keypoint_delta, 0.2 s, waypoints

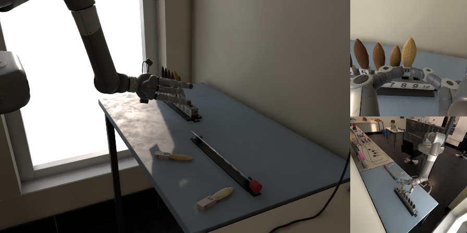R 10 408 1196, 92 23 31, 35 -16 -92, 12, tips 0 -22 158, 30 126 156, 0 14 160, -30 120 161. Camera 500, -1 40 92, 100 2 0

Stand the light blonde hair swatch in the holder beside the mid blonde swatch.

R499507500506498487497502510t500510494i500500500m500483491r500504496
